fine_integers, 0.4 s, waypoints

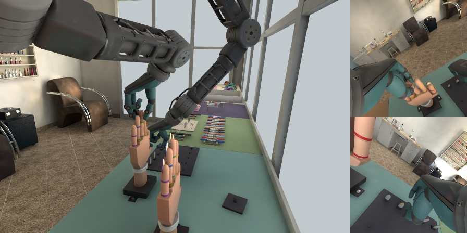R 139 -175 57, 6 4 -100, 83 56 7, 6, tips 17 32 106, 18 62 108, 6 43 74, -10 41 66. L 15 -37 250, 3 -4 -100, -81 -58 0, 9, tips 15 -34 124, 24 -59 125, 6 -59 125, -10 -40 65. Camera -503 283 425, 72 -63 -28, -66 -75 2
13889,-17495,5655,14573,27441,979,572,1734,3204,10647,1800,6243,10796,610,4311,7429,-981,4052,6597,1549,-3706,25047,27742,-14276,728,939,1528,-3450,12389,2420,-5892,12528,604,-5887,12496,-995,-4024,6515

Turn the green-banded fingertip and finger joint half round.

13888,-17492,5668,14572,27441,980,560,1728,3207,10646,1799,6207,10789,607,4325,7454,-979,4052,6607,1730,-3838,25706,27741,-14273,733,0,1899,-6390,11061,2124,-4404,11987,492,-4536,11872,-994,-4024,6086
